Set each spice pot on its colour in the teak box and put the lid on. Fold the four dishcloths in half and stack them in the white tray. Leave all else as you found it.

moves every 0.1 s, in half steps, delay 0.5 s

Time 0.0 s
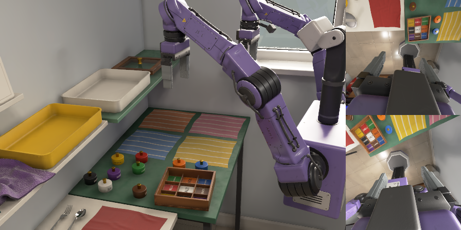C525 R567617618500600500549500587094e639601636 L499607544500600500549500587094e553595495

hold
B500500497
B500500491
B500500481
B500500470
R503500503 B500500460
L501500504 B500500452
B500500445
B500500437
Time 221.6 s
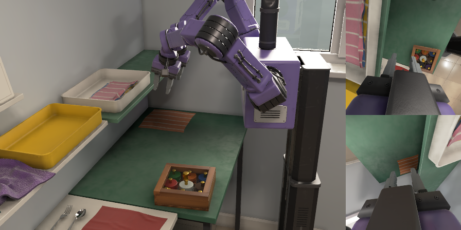C525 R496638646484591539406474522041e552554684 L486638604481594529594526478038e527565511

R507514512 L510514511501498497500
hold
hold
hold
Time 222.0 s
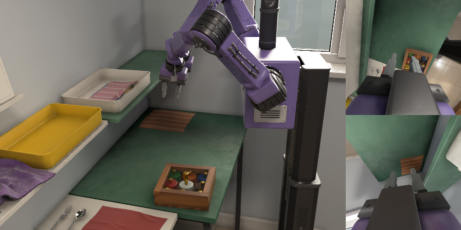C525 R500646653488592537404480517041e552557692 L492646610486595527596519482038e524563521

hold
B500500494
B500500484
B500500471
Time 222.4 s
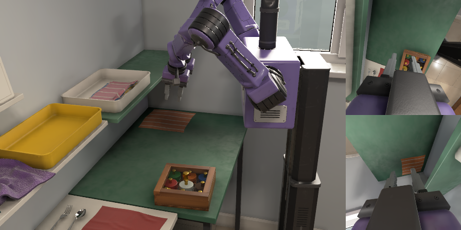C525 R502650656489593536403482516041e552559695 L495649613487596527597517484038e523562525

R503500503 L501500504 B500500460
B500500449
B500500440
R501500502 B500500432
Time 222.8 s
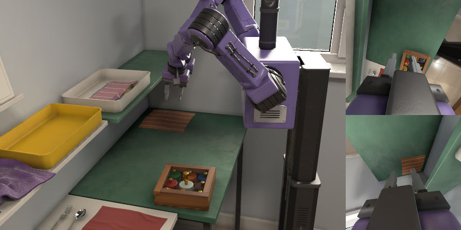C525 R502649656489593536403482516041e552559695 L495649613487596527597517484038e523562525

R501500502 B500500427
L501500502 B500500422
B500500419
B500500418
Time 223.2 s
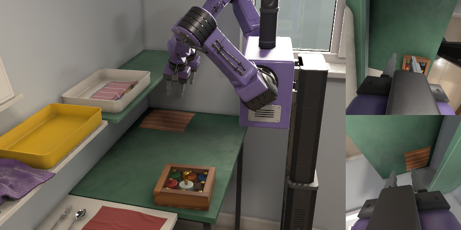C525 R510649667494593538406482529041e563559699 L497649626491596528594517471038e515562533

B500500419
L501498499 B500500421
B500500425
B500500432
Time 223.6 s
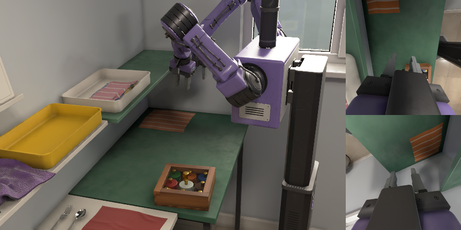C525 R524649682501593538413482546041e584559703 L504649643496596529587517454038e503562550

B500500440
B500500449
B500500459
B500500471
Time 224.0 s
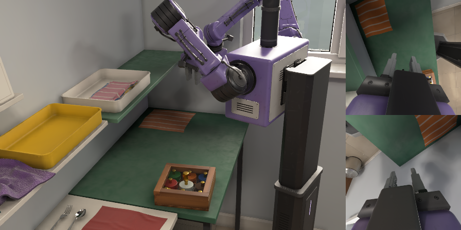C525 R548650697511593536428482567041e609559703 L518649665504596529572517433038e494562573

L496500498 B500500483
R496500498 B501500496
B504500512
B509500531
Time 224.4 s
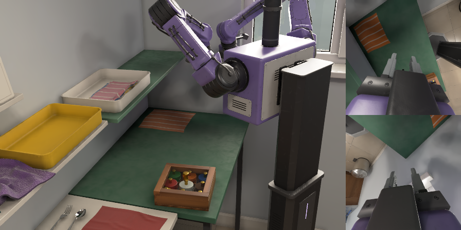C525 R563650702516593534439482577041e627559698 L529649675508596528561517423038e491562591

R494500499 L496502498 B514501549
L494502499 B517501561
B518501564
B517501559
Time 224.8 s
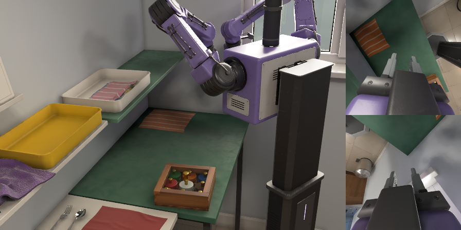C525 R569649704518593533443482580041e633559696 L533649679510596528557517420038e491562597

B514501548
B508500530
B503500511
R507498501 L506498502
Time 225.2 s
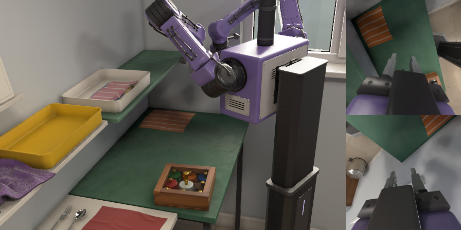C525 R553650704514593535434482573041e617559704 L521649675506596529566517427038e488562588

L506498502
hold
hold
hold
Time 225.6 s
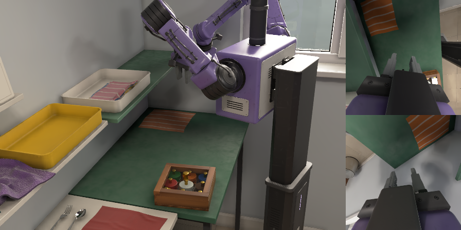C525 R533650701509592537424483563041e597559710 L506650667503595530576517437038e487562577

R500500500
hold
hold
hold
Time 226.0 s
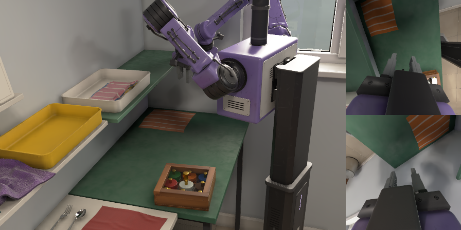C525 R535649701509593537424482563041e598559710 L507649668502596529576517437038e487562578

hold
hold
R500504500 L500504500
R500510500e500512500 L500510500e500512500
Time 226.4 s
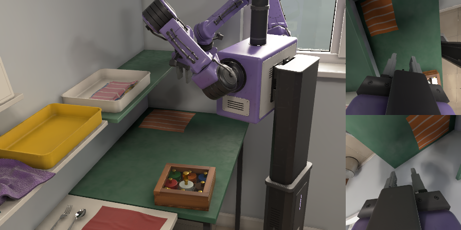C525 R535649701509593537424482563041e598559710 L507649668503596529576517437038e487562578

R500522500e500524500 L500522500e500524500
R500536500e501538498 L500536500e501538498
R500548500e500548500 L500548500e500548500
R500558500e497554500 L500558500e500554503
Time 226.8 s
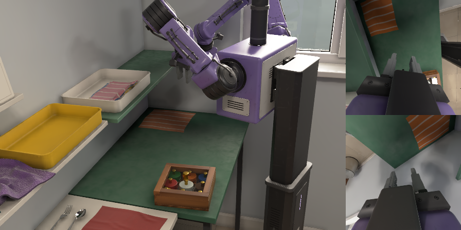C525 R535649701509593537424482563041e598559710 L507649668503596529576517437038e487562578

R500566500e494556501 L500566500e499556504
R500564500e494556501 L500564500e499556504
R500560500e497554500 L500560500e500554503
R500552500e502554501 L501552498e500552500
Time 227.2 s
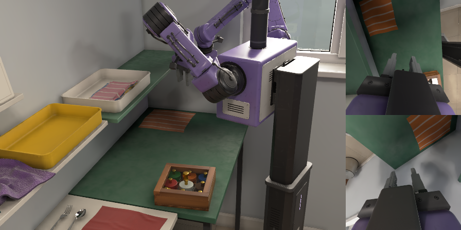C525 R535654701509593537424482563041e598562710 L507654668502596529576517437038e487565578

R501552498e502552501 L501552498e500552500
R501550498e503552500 L501550498e500552500
R501552498e500552500 L500552500e500552500
R500550500e501552498 L500550500e500552500
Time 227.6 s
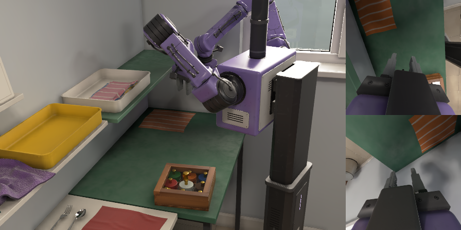C525 R535663702509592537424482563041e597571710 L507663668503596529576517437038e487575578

R500552500e500552500 L500552500e500552500
R500550500e500552500 L500550500e500552500
R500552500e500552500 L500552500e500552500
R500552500e500552500 L500552500e500552500
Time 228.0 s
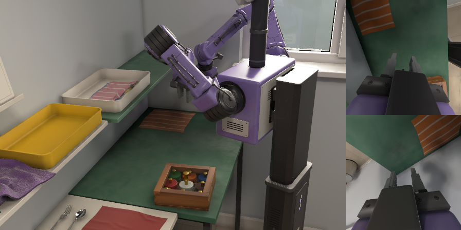C525 R535673701509593537424482563041e597580711 L507673668503596529576517437038e487583578

R500552500e500552500 L500552500e500552500
R500552500e500552500 L500552500e500552500
R500550500e500552500 L500550500e500552500
R500550500e500552500 L500550500e500552500
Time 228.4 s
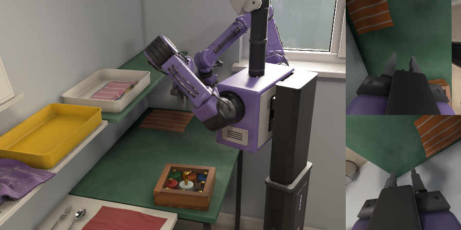C525 R535681701509593537424482563041e597589711 L507681668503596529576517437038e487592578

R500550500e500552500 L500550500e500552500
R500550500e500552500 L500550500e500552500
R500548500e503552500 L500548500e501552498
R500542500e507552498 L500542500e501552496
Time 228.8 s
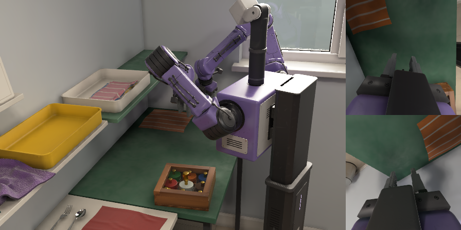C525 R535690702509593537424482563041e597598711 L507690668503596529576517437038e487601578

R500532500e507542498 L500532500e501544493
R500520500e504526498 L500520500e501528496
R500508500e500512500 L500508500
hold
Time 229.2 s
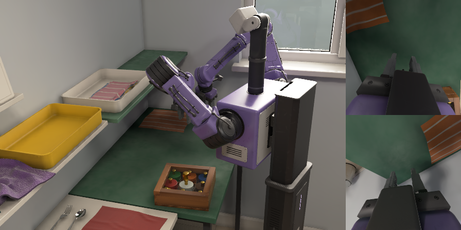C525 R535699702509593537424482563041e597607711 L507698668502596529576517437038e487610578

hold
R500502500 L500502500
R495506509502498501500 L496506507503500503500
R490512518503498505500 L493512515505498504500
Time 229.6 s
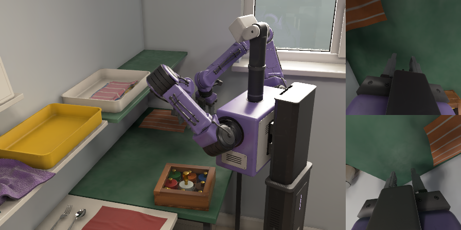C525 R535705702509593537424482563041e598614710 L507705668503596530576517437038e487617577

R480520533507496511500 L487520528509498508500
R474528543510494513500 L482528540512496510500
R468534554513492516500 L477534549515496513500
R466538560513492519500e491526526 L474538553517496514500
R462540564513492519500e493528530 L472540555518494515500
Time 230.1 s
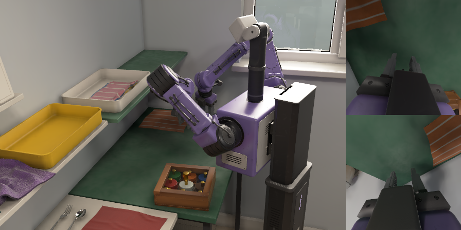C525 R534705702509592537424482563041e598615711 L507705668502595530576518437038e487618578

R460540566513492519500e492532532 L473540558519494518500
R460540566515492520500 L473542558519494518500
R460540566515492520500 L471540559520494517500e572492579
R462540564515490520500 L471540559518494515500e583498582
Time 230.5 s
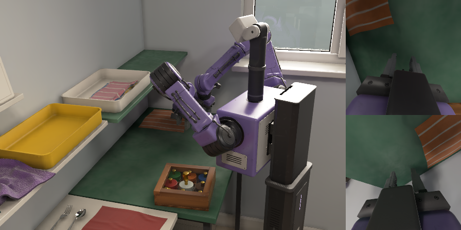C525 R531709708502591542424474559041e597617713 L504709674497593536576526440038e489617583

R460538563513490519500 L473538558517494514500e580506579
R460534566508490515500 L474534556512492510500e549522569
R459530568505490509500 L475528558509490505500e506536552
R456524568502488501500 L474522559506488499500e466548537
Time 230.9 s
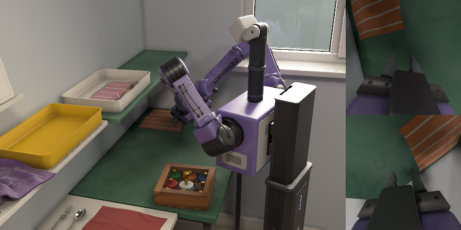C525 R523717721489586549425460553041e595622718 L498717685485588546574540447038e497615594

R455520567498486496500 L471518559501488496500
R455512567495486491500 L473512558496486489500
R459508562492486488500 L475508555493486486500
R471504544493490489500 L484504538495490488500
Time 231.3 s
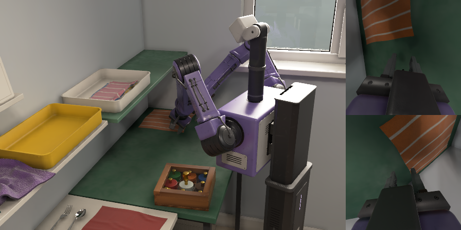C525 R517723732478581554426450546041e593627722 L494723695477582552573550454038e508616607

hold
hold
hold
L501500498500500500500
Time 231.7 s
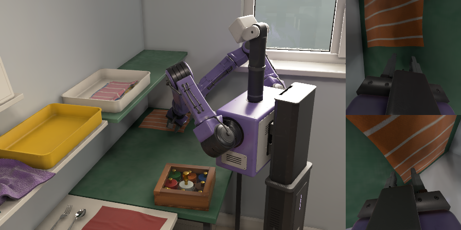C525 R509726743476583551422453541041e591633726 L489726705476583550578548460038e502625613

hold
hold
R495500509500498497500 L496500507500498497500
R489502519497496495500 L492500516497496495500
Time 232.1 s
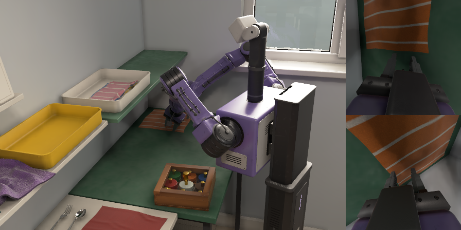C525 R506727747478585548419457539041e589635727 L488727708478585548581543461038e496631614

R477504533495492491500 L486502530495492491500
R470506545493490486500e478528510 L484506538493490486500
R465506551494488485500e471534510 L481508544494488485500
R465506554494488485500 L480506546494488485500
